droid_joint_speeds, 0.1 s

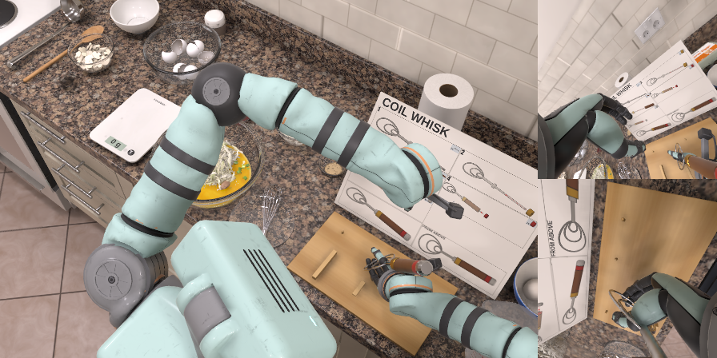R joints 72 44 -94 110 46 -40 -116, 452 6 81, 56 81 -20, -11 -16 -98, 24, tips 15 25 104, 18 64 107, 4 59 108. L joints 126 33 -92 96 120 -101 135, 448 -33 362, 1 0 -100, -96 -28 -1, 40, tips 12 -13 104, 18 -66 106, 3 -66 105. Torso joints 370. Base. Camera -136 -192 1197, 45 37 -81, 61 -79 -2

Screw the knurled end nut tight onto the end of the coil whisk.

[0.38, -0.16, -0.24, -0.12, 0.63, -0.14, -0.09, 0.89, 0.000, 0.000, 0.000, 0.000, 0.000, 0.000, 0.000, 0.000, 0.000, 0.23, -0.09, -0.25, -0.11, 0.33, -0.18, 0.46, 0.48, 0.000, 0.000, 0.000, 0.000, 0.000, 0.000, 0.000, 0.000, 0.000, 0.000, 0.000, 0.000, 0.00]
